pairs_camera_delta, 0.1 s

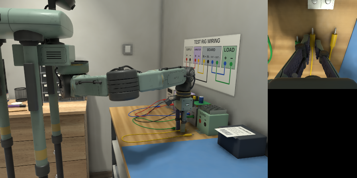R 217 177 925, -1 98 19, 21 19 -96, 11. Base. Camera 1194, 0 -98 -19

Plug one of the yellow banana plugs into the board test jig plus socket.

position x=+1 y=-44 z=-4 rotation rx=+0.0 ry=+0.0 rz=-0.1 grip=-11 | base forward=+0 left=+0 turn_left=+0.0
